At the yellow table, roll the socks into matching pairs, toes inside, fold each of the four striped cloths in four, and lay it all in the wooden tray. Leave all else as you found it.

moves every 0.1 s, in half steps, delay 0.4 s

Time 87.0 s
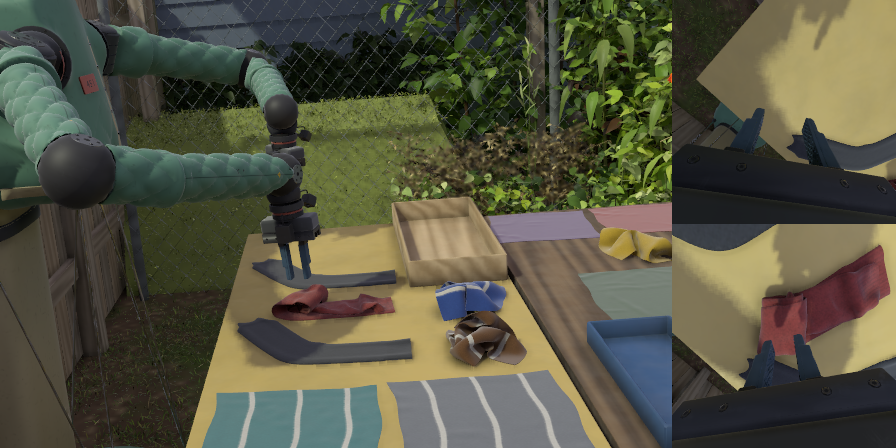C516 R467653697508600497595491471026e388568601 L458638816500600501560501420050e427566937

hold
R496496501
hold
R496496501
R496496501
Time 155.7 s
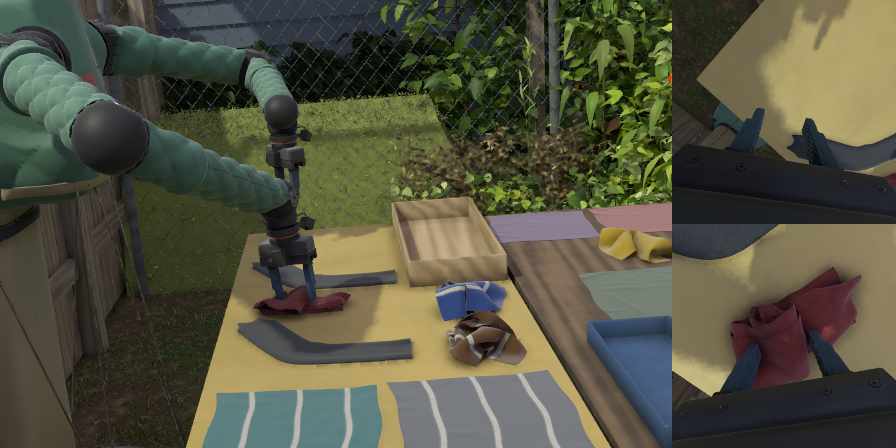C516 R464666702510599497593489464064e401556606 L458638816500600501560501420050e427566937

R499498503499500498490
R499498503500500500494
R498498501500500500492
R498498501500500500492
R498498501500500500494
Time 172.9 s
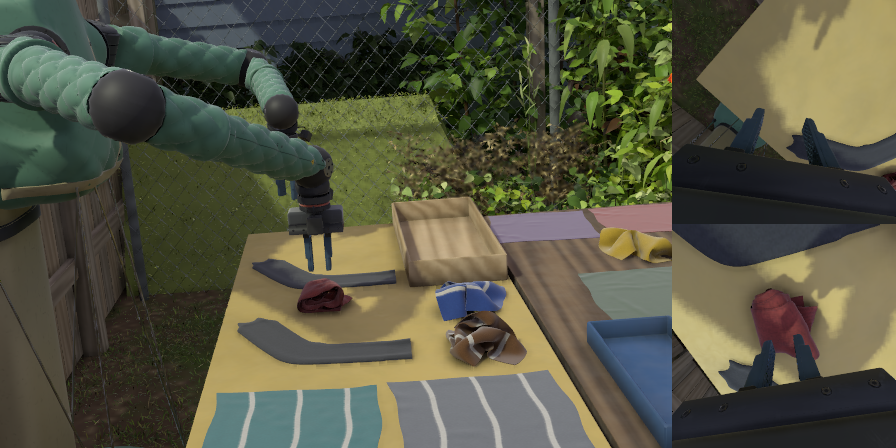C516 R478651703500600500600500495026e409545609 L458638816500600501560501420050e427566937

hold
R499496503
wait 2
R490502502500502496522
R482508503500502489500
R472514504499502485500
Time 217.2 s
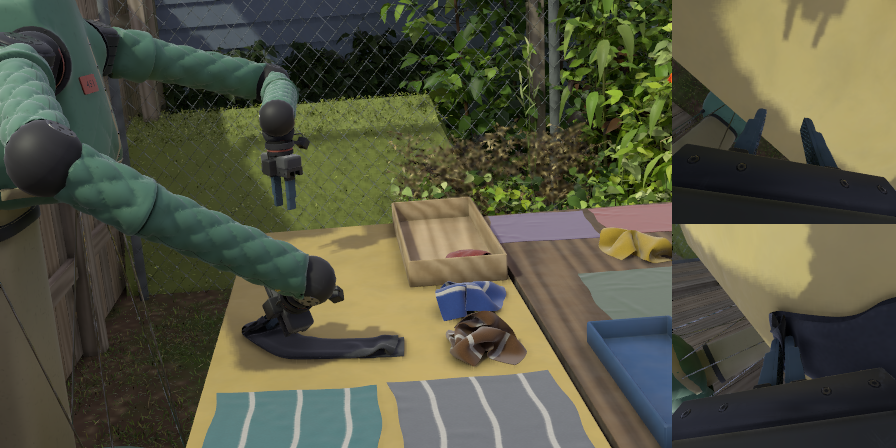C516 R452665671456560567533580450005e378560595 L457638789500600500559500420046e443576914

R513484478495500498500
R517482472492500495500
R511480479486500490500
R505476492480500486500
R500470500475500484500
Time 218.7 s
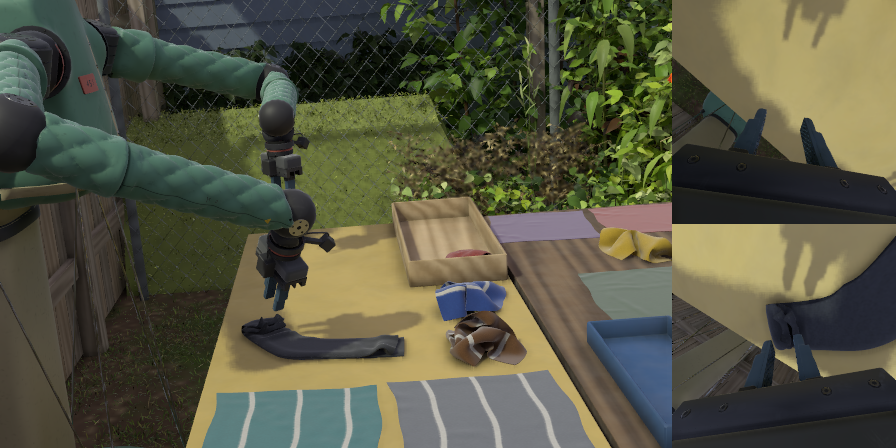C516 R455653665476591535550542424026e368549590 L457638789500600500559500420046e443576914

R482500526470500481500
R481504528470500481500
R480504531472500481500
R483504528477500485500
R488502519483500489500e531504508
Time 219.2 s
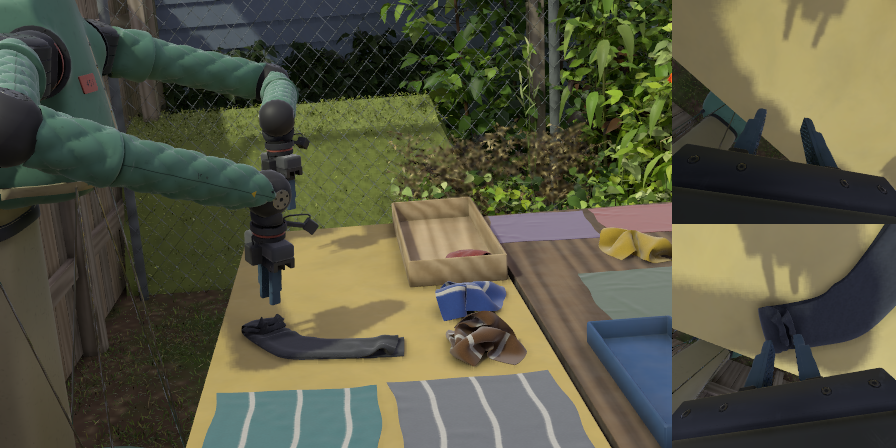C516 R453652668493599509555511417026e367547590 L457638789500600500559500420046e443576914

R493500509
hold
hold
hold
R497504503499500498511
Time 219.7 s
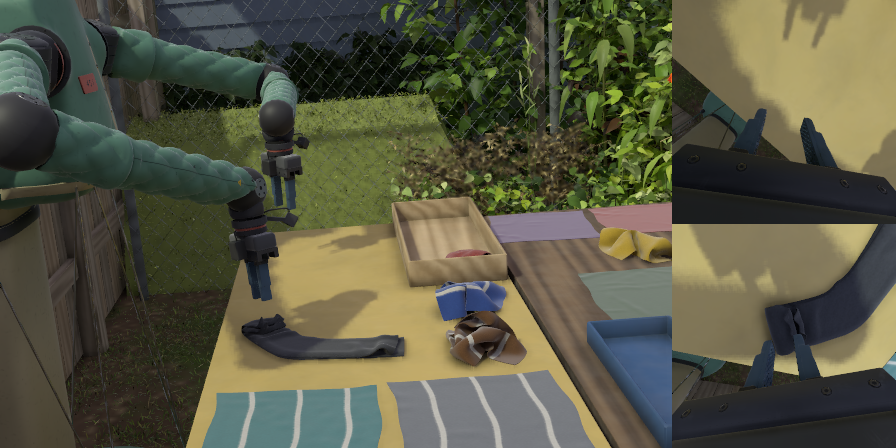C516 R449654674508599487554484418026e372549591 L457638789500600500559500420046e443576914

R496512506497500499500
R492522507497500499500
R493528505497500499500
R494530502497500497500
R496530501
R496530501
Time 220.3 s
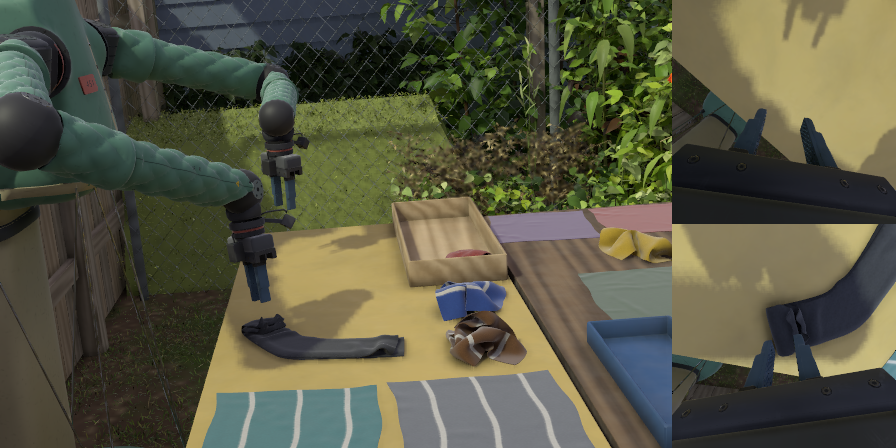C516 R449655675510598485554483418026e373549592 L457638789500600500559500420046e443576914

R499530498
R499524498
R499514498
R500504500
hold
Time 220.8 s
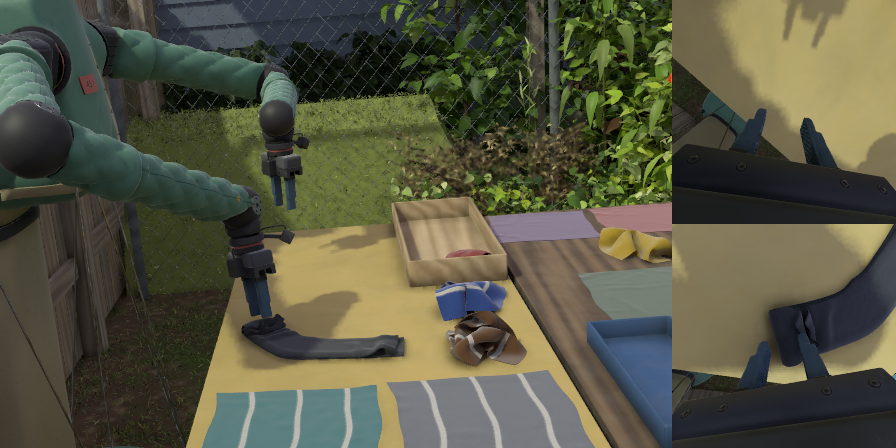C516 R448664675511598483554480418037e376553593 L457638789500600500559500420046e443576914

R498498501
hold
hold
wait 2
R499498503
R499500503
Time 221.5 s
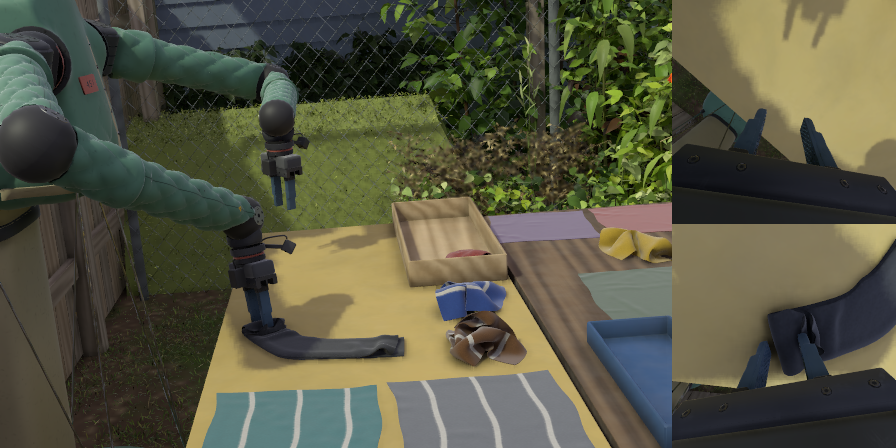C516 R448668674511598483554480418037e377555594 L457638789500600500559500420046e443576914

R498502501
hold
R498500501
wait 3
R498498501498500501463
R500500500492500495500
R501500497482500487500
R499500498483498489500
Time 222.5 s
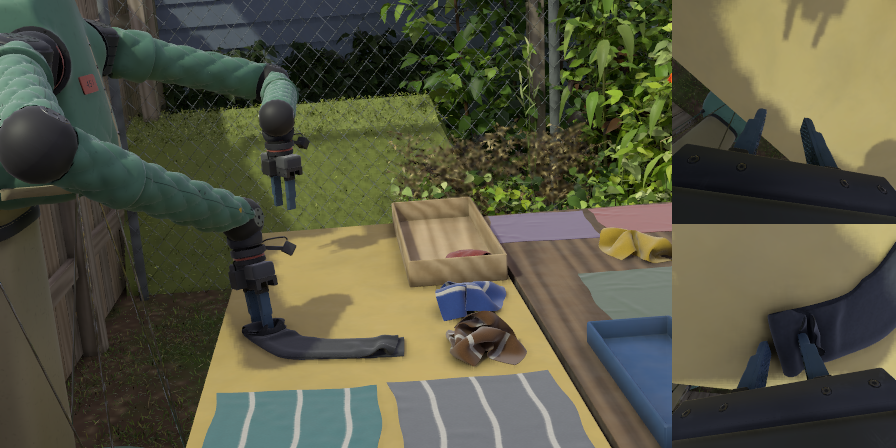C516 R448669674511598483554480418037e377555594 L457638789500600500559500420046e443576914

hold
R499500503497500499500
hold
hold
hold
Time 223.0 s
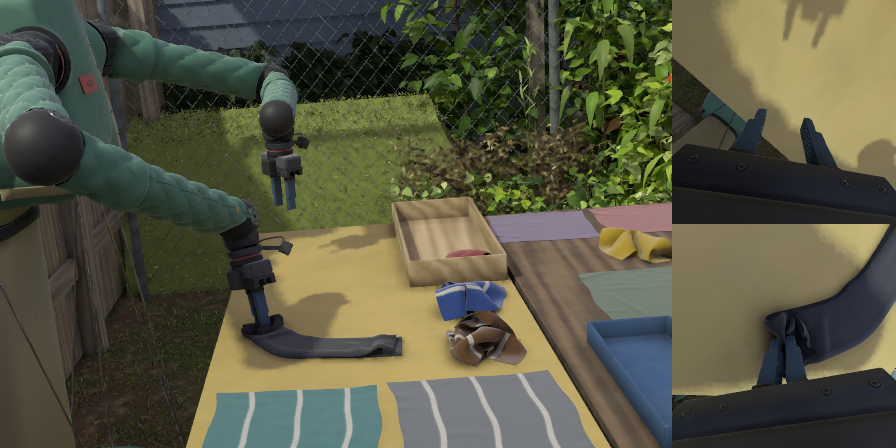C516 R449669674517595475553470421007e379556595 L457638789500600500559500420046e443576914

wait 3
R498494501506500504500
R498484501514500510500
R499474498522500513500
R501468497527498516500
R503468497528498517500
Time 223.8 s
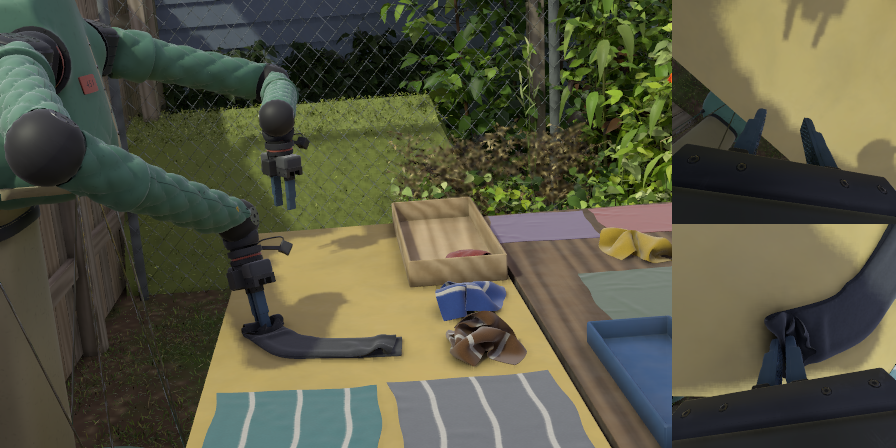C516 R449669674517595473553468421007e379557595 L457638789500600500559500420046e443576914

R503472497528498519500
R502480495528498519500
R504482494528498517500
R506484493526498518500
R505486492526498518500
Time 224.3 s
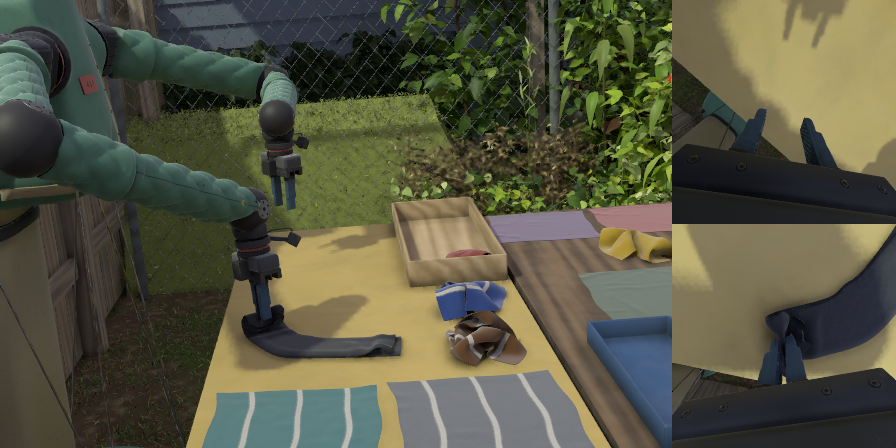C516 R450664673506599492556490418007e373552592 L457638789500600500559500420046e443576914

R505486492527498520500
R505488492527498520500e517500505
R507490491528498519500e522504507
R508492488528498517500e524506508
R508496486526496518500e527512509
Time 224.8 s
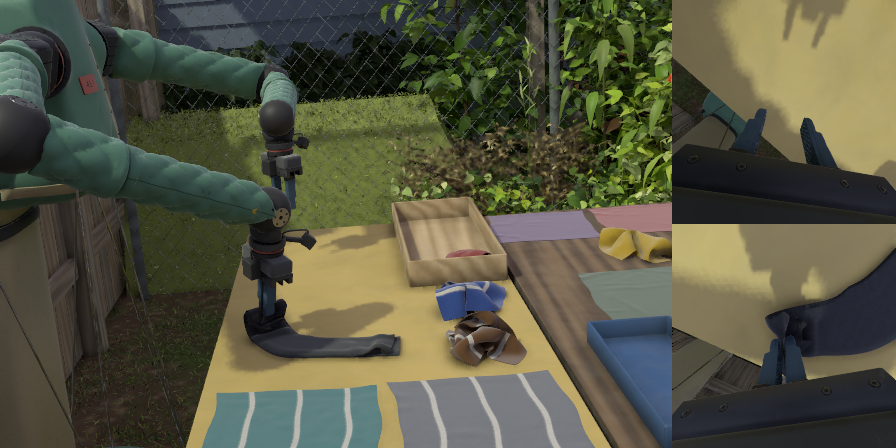C516 R451660671488598516557520420006e369550590 L457638789500600500559500420046e443576914

R508496486527496520500
R510502486527496520500
R510508486527496520500
R511510483527496520500
R513512482527496520500
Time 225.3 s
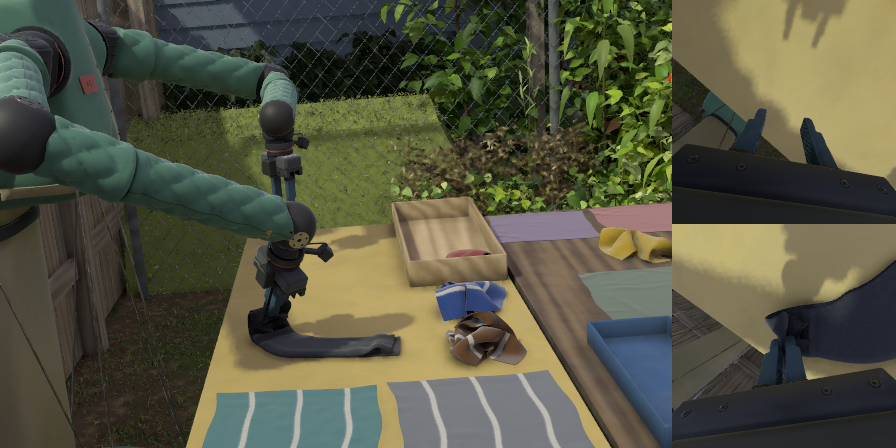C516 R453658667471588538553548430006e371550591 L457638789500600500559500420046e443576914

R512516481521496516500
R511518483516496513500
R508516486512498508500
R505510492507498506500
R500504496
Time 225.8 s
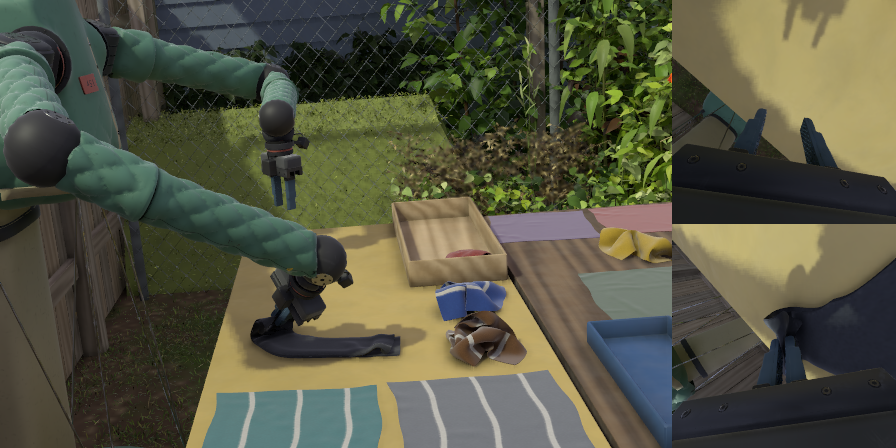C516 R457661662454567558543574448006e379556595 L457638789500600500559500420046e443576914

hold
R497498503500500500500
R499496503
R500496500
R504498494500498500500
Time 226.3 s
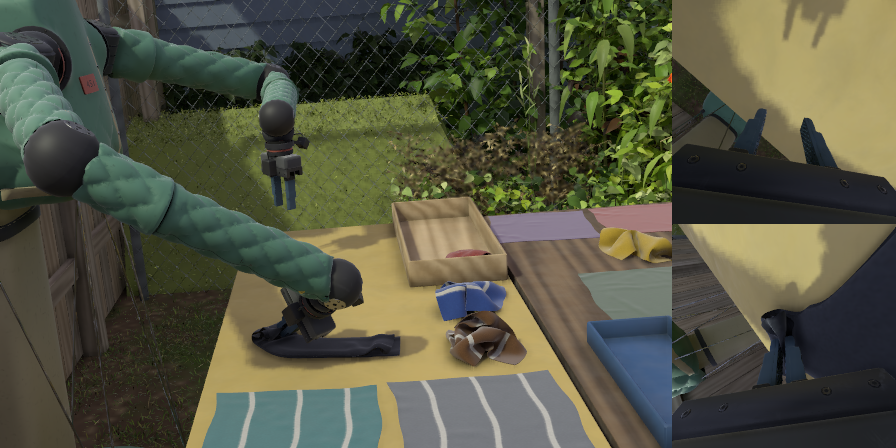C516 R459665659448560561539580454006e385561598 L457638789500600500559500420046e443576914

R507498491500496500500
R506498493
hold
hold
hold
R503492497499500498520
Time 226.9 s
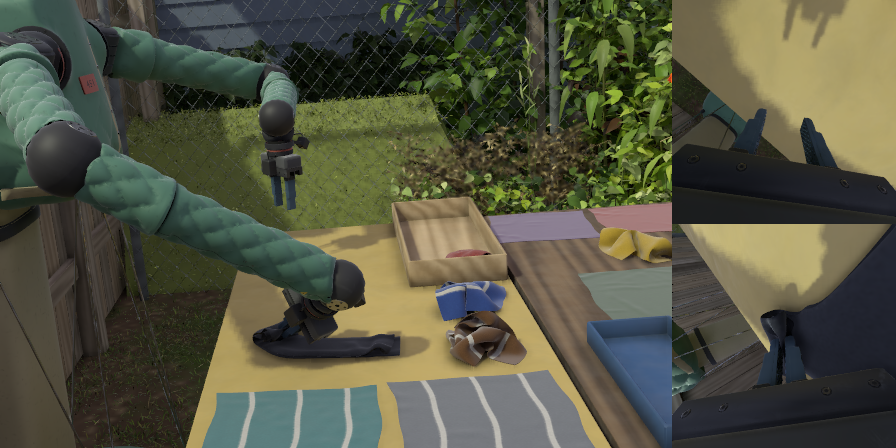C516 R460665658448560561539580455006e386562599 L457638789500600500559500420046e443576914

R508486488
R518482479497500497500
R521482475493500494500
R515478484488500490500e509482501
R505474492482500485500
R500468500476500481500
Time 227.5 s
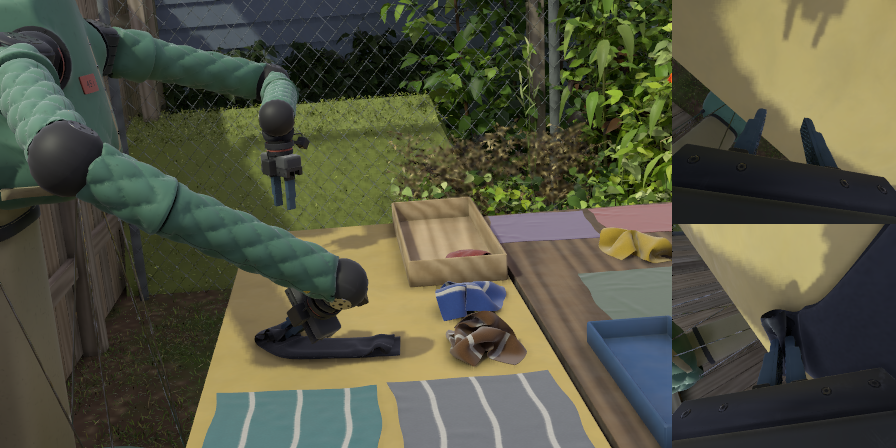C516 R462664656448560560540580455014e386562599 L457638789500600500559500420046e443576914

R498466501473500478500
R499464503472500476500
R498466501474500476500
R499472503475500477500
R498478501473500478500
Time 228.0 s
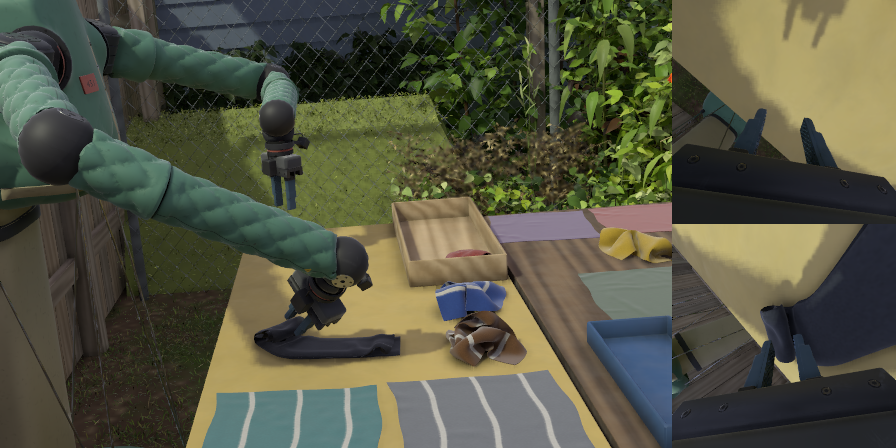C516 R465659652455573552548569445026e383555596 L457638789500600500559500420046e443576914

R497488503473500478500
R494494507473500478500
R490498512473500478500
R486498514472500476500
R484498519474500476500
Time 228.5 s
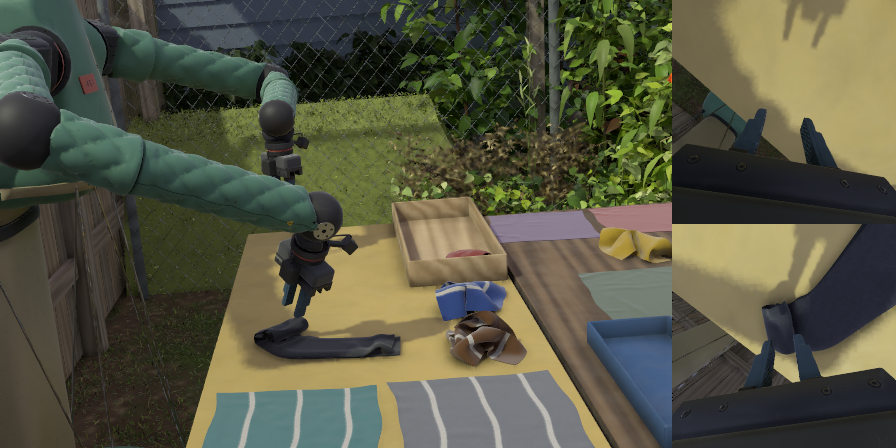C516 R465652652471589534559545433026e373548592 L457638789500600500560500420046e443576914

R479500525475500477500e503498501
R476502528473500478500e507500502
R476504528473500478500e511500502
R480504522479500482500e512510504
R485502518484500487500e515510505
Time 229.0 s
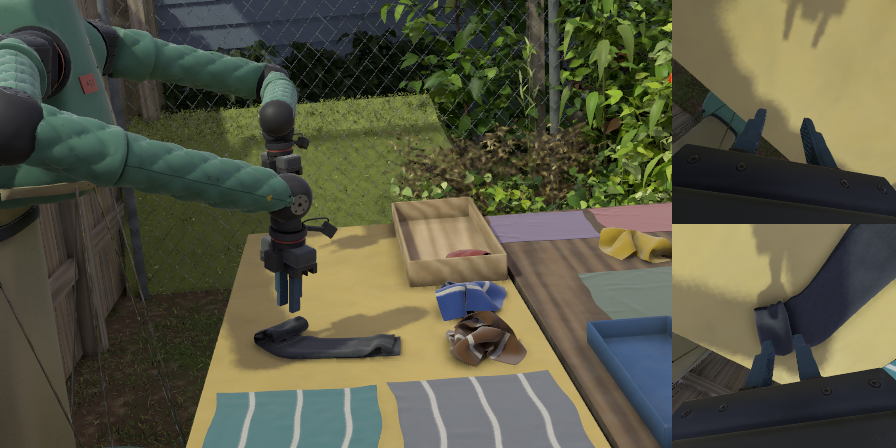C516 R463652655493599508565511425026e367546590 L457638789500600500559500420046e443576914

R491500510e512508504
Re511500502
hold
hold
hold
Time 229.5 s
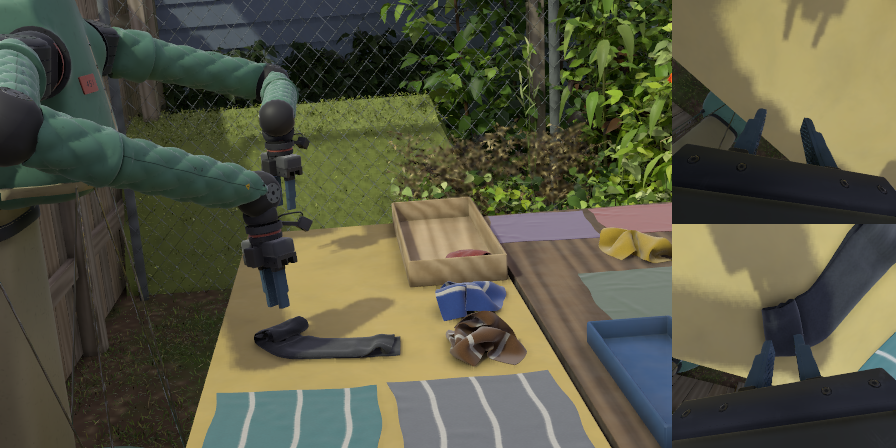C516 R458653660509599489565486425026e367547590 L457638789500600500559500420046e443576914

hold
R497498503
hold
R497498503
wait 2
R493504505497502499514
R490512508497506497500
